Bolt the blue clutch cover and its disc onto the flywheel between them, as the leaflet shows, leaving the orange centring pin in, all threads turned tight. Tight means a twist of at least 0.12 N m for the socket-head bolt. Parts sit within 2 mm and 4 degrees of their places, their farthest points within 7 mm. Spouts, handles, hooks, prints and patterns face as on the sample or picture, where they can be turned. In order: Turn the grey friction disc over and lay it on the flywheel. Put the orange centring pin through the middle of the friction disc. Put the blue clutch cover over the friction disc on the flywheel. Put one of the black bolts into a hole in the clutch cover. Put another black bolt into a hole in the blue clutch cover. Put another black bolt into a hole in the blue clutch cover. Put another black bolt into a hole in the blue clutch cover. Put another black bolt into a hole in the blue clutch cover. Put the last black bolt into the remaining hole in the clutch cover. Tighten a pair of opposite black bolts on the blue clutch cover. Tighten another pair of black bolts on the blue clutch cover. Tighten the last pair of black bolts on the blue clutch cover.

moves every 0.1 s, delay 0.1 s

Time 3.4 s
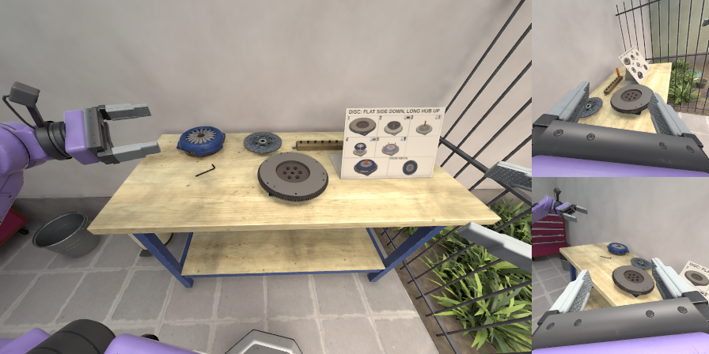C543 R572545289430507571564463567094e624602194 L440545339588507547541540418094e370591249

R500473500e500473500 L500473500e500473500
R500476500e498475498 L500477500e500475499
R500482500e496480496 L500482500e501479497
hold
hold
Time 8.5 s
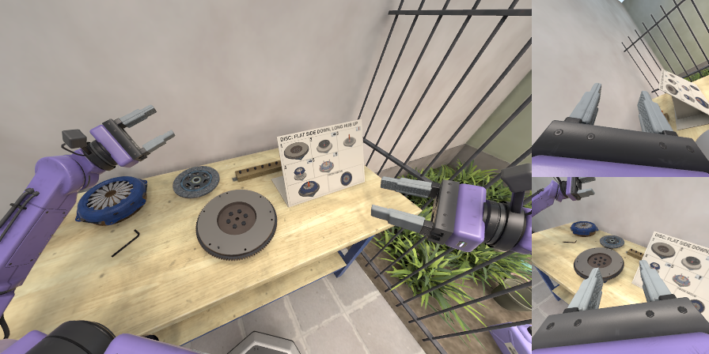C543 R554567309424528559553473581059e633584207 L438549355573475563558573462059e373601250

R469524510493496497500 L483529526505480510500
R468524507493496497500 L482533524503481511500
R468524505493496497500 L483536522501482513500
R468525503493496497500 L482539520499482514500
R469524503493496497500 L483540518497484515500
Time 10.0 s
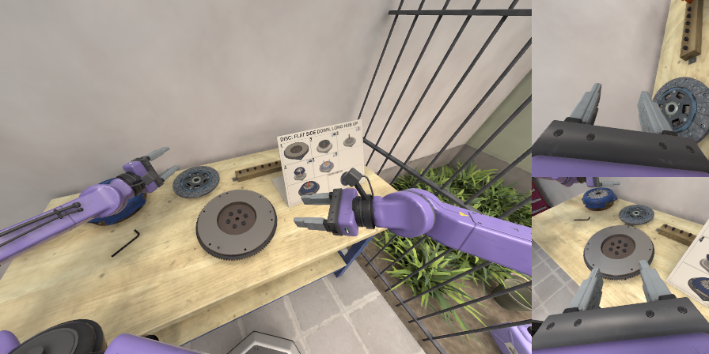C543 R521594320421550536537491592059e629556244 L420592372535512593521596480059e369567245

R475524515493496497500 L489550493488497519500
R476522514494497497500 L490550491487499519500
R480519512495497497500 L492545489488500518500
R484515509496498498500 L493539488489501515500
R490509506 L496527491492501510500
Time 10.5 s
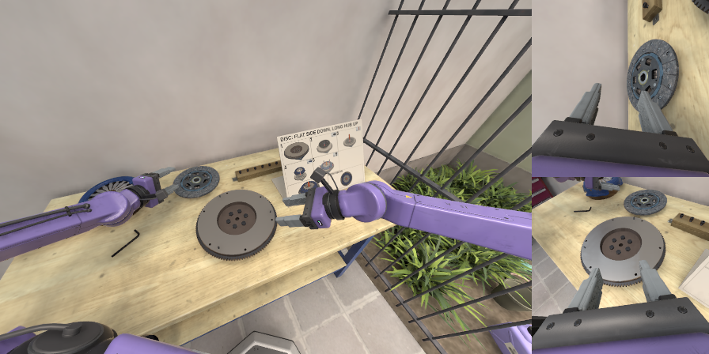C543 R511603326422556527532498595059e620553261 L416612369525536590496593464059e372555250

hold
hold
L500501499499500501500
hold
hold
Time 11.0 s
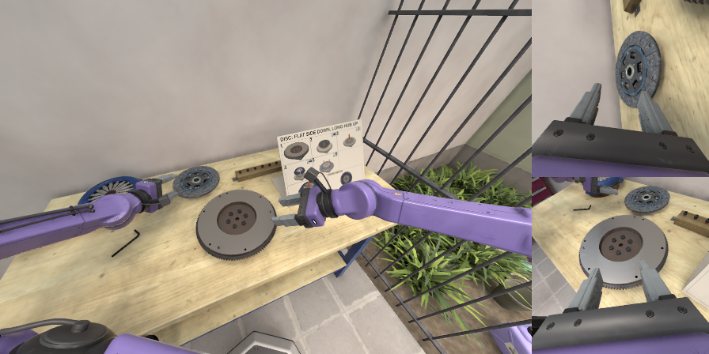C543 R509605327422557526532500595059e618554265 L415617367523542588489591459059e373551253

hold
L498507500504500499500
L498516499508500498500e490532497
L498525500513500497500
R499501500 L500530500515500496500
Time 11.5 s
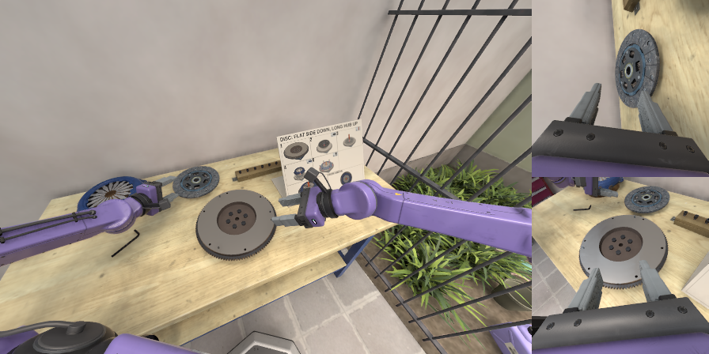C543 R509605327422557526532500595059e618554265 L414620367523537590490593464059e372555252

L503528502514500496500
L505523502511500497500
L504519503507500498500
L502517504
L501514504
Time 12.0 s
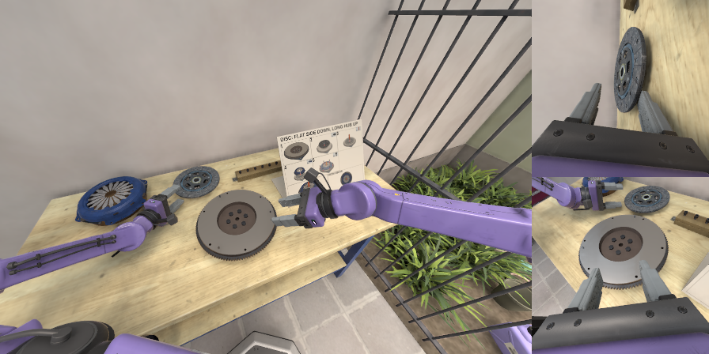C543 R509605327422557526532500595059e618554265 L415631368524521595495598480059e369570255

L500512503
hold
hold
hold
hold
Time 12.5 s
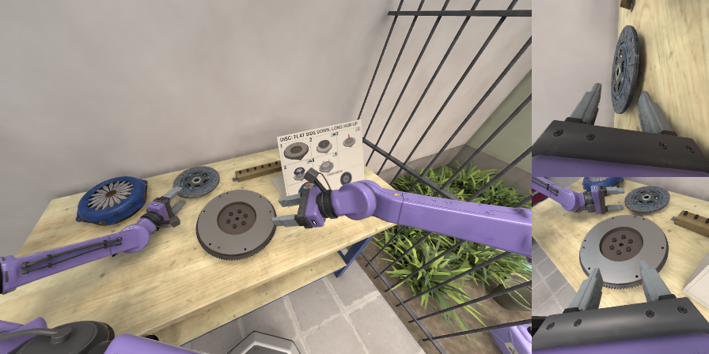C543 R509605327422557526532500595059e618554265 L415634369524520595495598481058e369573258

L501501502
L502499505
L503499511
R500500501 L504499517
L505499518
L505499516
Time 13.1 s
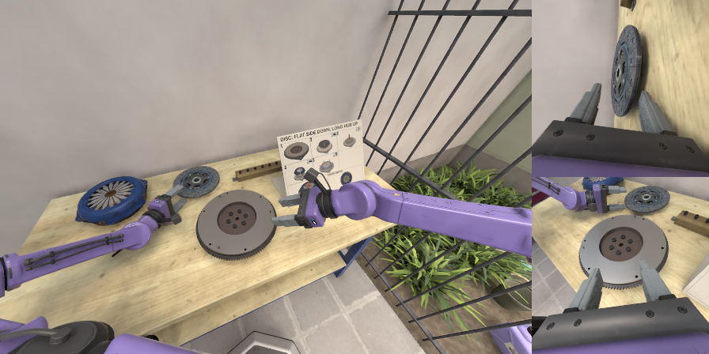C543 R509605327422557526532500595059e618554265 L416634372524521595495598480059e370574259

L504499512
L502500509
L501500505
hold
hold
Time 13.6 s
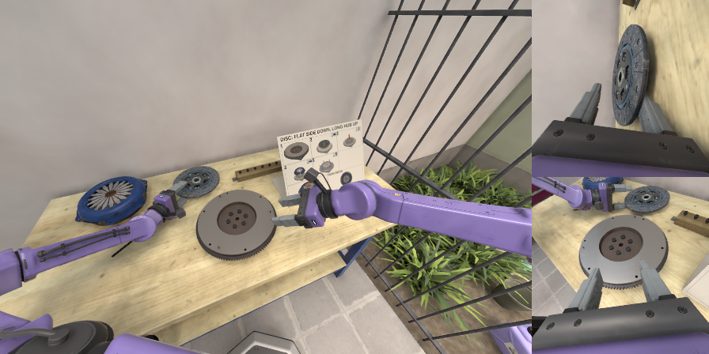C543 R509605327422557526532500595059e618554265 L418634377524521595495598480059e371577263

L500499500500500500460
L500499500500500500460
L500499500500500500460
L500500500500500500481
hold
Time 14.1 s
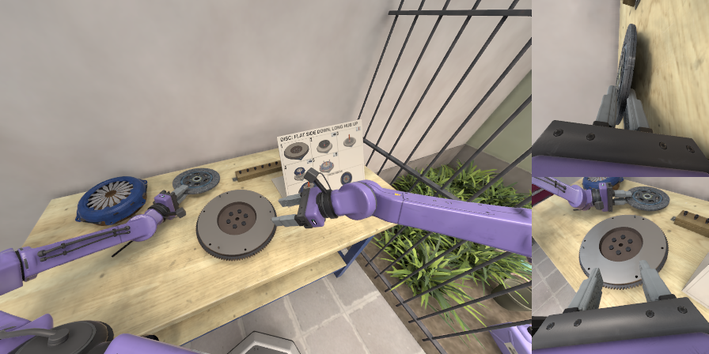C543 R509605327422557526532500595059e618554264 L418634377524521595495598480007e371577263

hold
hold
hold
L499498500498500501500
L499491500494500502500
L498483499488500503500
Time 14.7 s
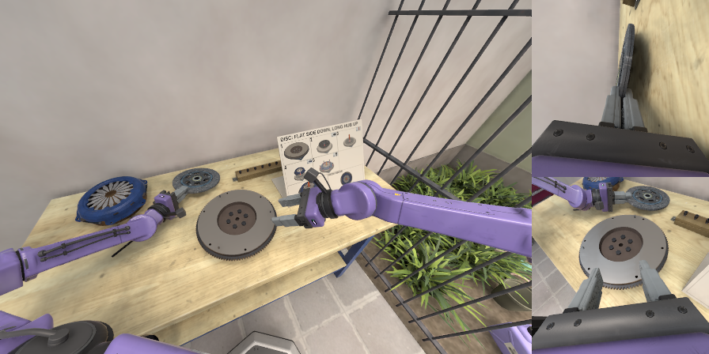C543 R509605327422557526532500595059e618554265 L418633377525521595495598480007e371577263

L499478499485499504500
Re500501500 L500477499485500504500e500477494
L502478500485500503500
L502477501485501503500
L503477503485500503500e505476507
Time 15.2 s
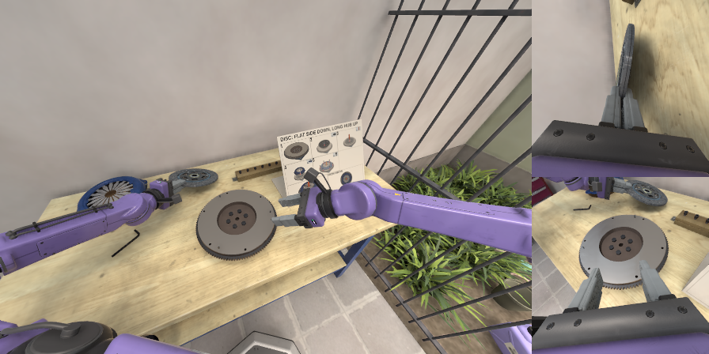C543 R509605327422557526532500595059e618554265 L417625378522541589489591460008e370570260

L503477505485500503500e503492507
L503477506485499503500e500514507
L503476508483500504500
L504475509480501504500
L505475510479502504500
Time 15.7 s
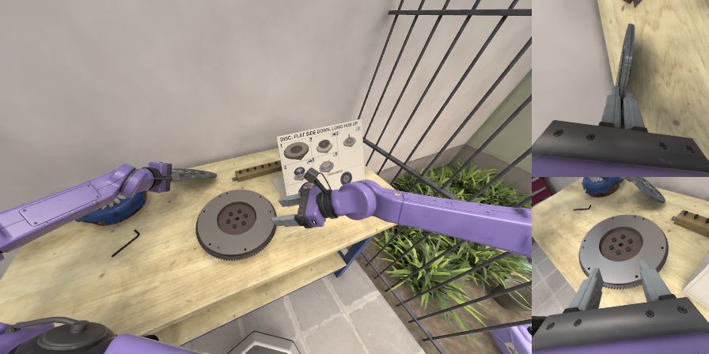C543 R509605327422557526532500595059e618554265 L417615380517562576485578439008e371569263

L506475511478502504500e519546547
L508477513478502504500e526530554
L508479515478501504500e532514558
L508481516478501505500e535499556
L507483517478501505500e537486552
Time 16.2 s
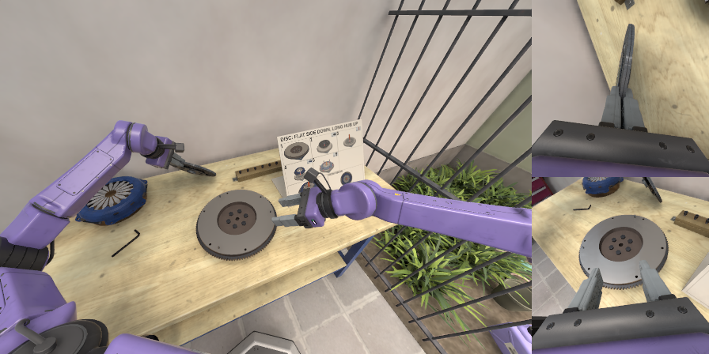C543 R509605327422557526532500595059e618554265 L419605386513585551479553418007e379585282

L507485518478500505500
L505487516481500505500
L503492510488499503500
hold
hold
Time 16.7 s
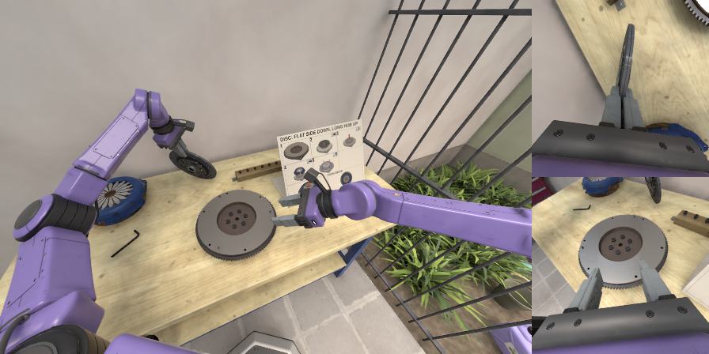C543 R509605327422557526532500595059e617554264 L422600391507596527475527407007e394578301

L498498499
hold
L500497500
L506489501497497502500
L512479502493493502500
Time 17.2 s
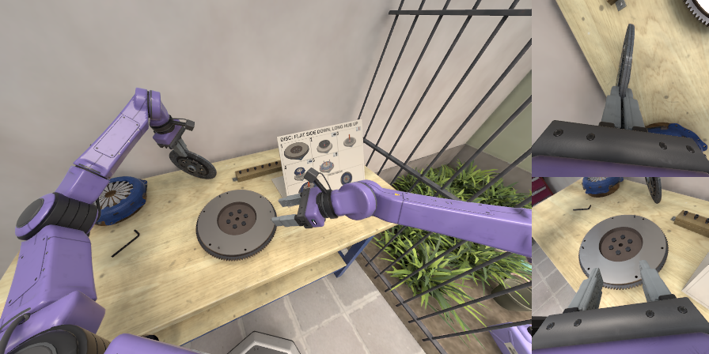C543 R509605327422557526532500595059e618554264 L422600392507596526476527407007e395577302

L518472503491490502500
L521470503492490501500
L521472502492490501500
L520474501492490501500
L519476499493490501500
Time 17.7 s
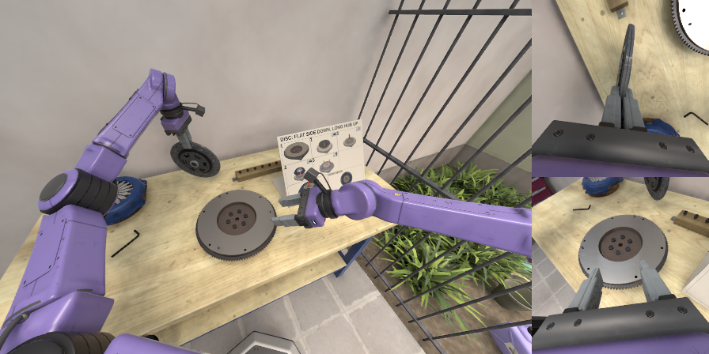C543 R509605327422557526532500595059e618554264 L429592393502599512489512401007e407568309

L519478496494489500500
L520479493494489500500
L521479491494488500500
L526478483496486500500
L532476473499482500500
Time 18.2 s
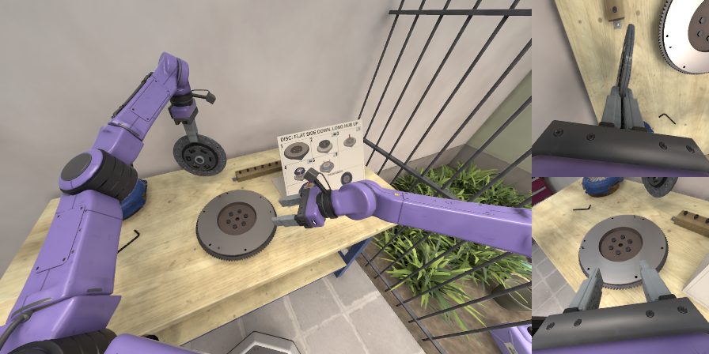C543 R509605327422557526532500595059e618554264 L437584391500600500505500400007e421559313

L538477464500480500500
L540478459500478499500e479494489
L542481457500478499500e483491490
L543484456500477499500e485489490
L544487456500477500500e490488491
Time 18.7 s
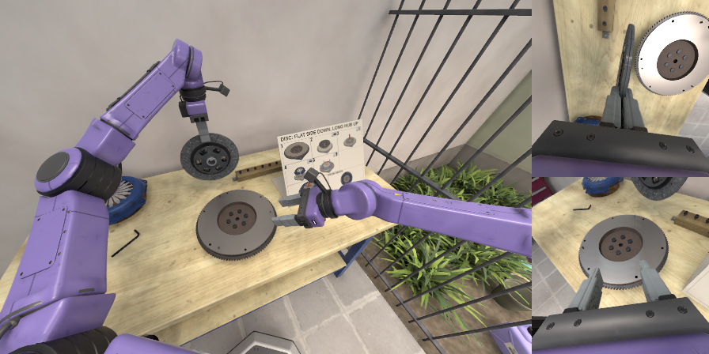C543 R509605327422557526531500595059e618554264 L453576377500600500535500406007e415556310

L544489456500477500500e494487492
L543491455500478500500e498490495
L543493455500478500500e501494498
L543496455500478500500e504497501
L544498455499477500500e509500504
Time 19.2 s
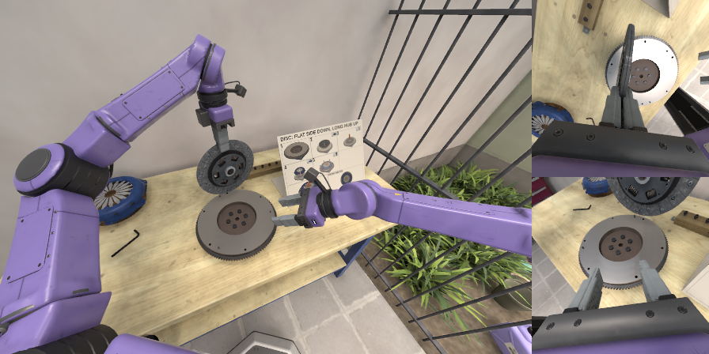C543 R509605327422557526531500595059e618554264 L471574359500600501564500423007e413552308

L542501457499477499500e510502505
L539504459498478498500e510506506
L529505467497481496500e504511505
L517506476495485494500e498516504
L507505483495488492500e494518503
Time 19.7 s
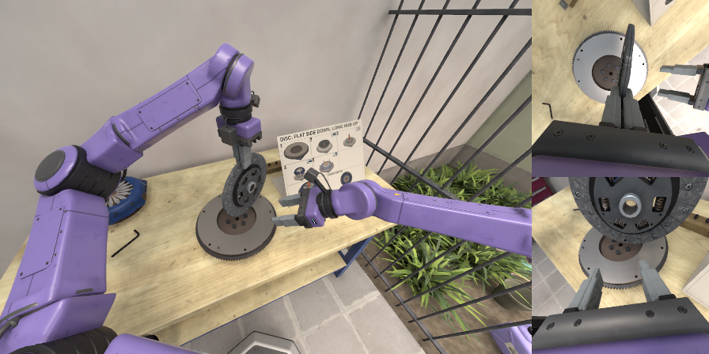C543 R509605327422557526532500595059e618554264 L487576343504600498584496447007e416555310

L503506487495490491500e489522501
L502509486495489490500e486528500
L502513484494489489500e485532499
L501515484495489490500
L498515487495490491500
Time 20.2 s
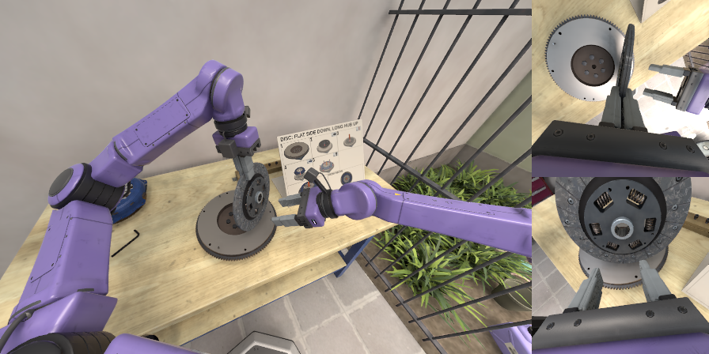C543 R509605327422557526532500595059e618554264 L489581337519598493590480462007e411566311

L489513494495493488500
L479512501494497483500e465529480
L470512507493499479500e456524471
L467514509492500479500e456517467
R494501501499498495500 L467516510492500479500e458511464
